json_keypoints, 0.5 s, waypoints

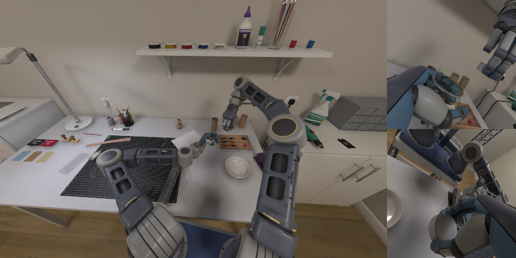R 707 -51 260, 1 0 -100, -88 47 0, 41, tips 13 12 104, 20 66 105, 6 65 105, -8 36 47. L 669 -4 196, 35 -92 -16, -94 -34 -6, 19, tips 12 -20 102, 17 -55 103, 4 -48 103, -11 -53 100. Camera 145 18 698, 74 16 -65, 21 -98 0
{"right": {"points": [706.7, -51.4, 380.3, 734.2, -65.3, 260.4, 680.5, -37.0, 260.2], "thumb": [12.7, 11.9, 104.4], "index": [20.0, 65.7, 104.9], "middle": [5.6, 64.7, 105.2], "ring": [-8.4, 35.7, 46.9]}, "left": {"points": [627.4, 107.1, 214.4, 651.1, -10.4, 194.4, 687.7, 3.0, 196.9], "thumb": [12.2, -19.6, 102.4], "index": [17.3, -54.9, 103.3], "middle": [3.8, -47.6, 103.4], "ring": [-11.1, -53.5, 100.2]}}

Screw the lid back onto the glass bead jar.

{"right": {"points": [665.1, 13.2, 392.7, 688.1, 10.7, 272.7, 642.6, 16.5, 272.6], "thumb": [13.7, 25.9, 102.5], "index": [19.2, 57.8, 103.9], "middle": [5.5, 58.0, 103.8], "ring": [-8.4, 35.7, 46.8]}, "left": {"points": [627.3, 107.2, 214.9, 658.1, -7.7, 195.3, 680.5, 0.5, 196.8], "thumb": [13.0, -54.6, 89.5], "index": [17.0, -45.5, 101.2], "middle": [4.5, -29.5, 93.6], "ring": [-9.5, -44.7, 96.4]}}
